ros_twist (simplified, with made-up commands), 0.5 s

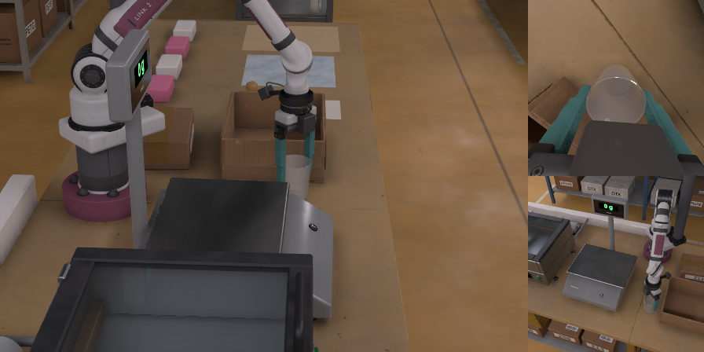R 239 308 920, 0 0 -100, 0 -100 0, 66. Camera 1400 -836 1726, -66 60 -45, 67 74 1

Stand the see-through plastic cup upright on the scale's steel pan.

twist: {linear: {x: 0.006, y: -0.012, z: 0.095}, angular: {x: 0.00, y: 0.00, z: 0.00}}
gripper: {position: 0.063}
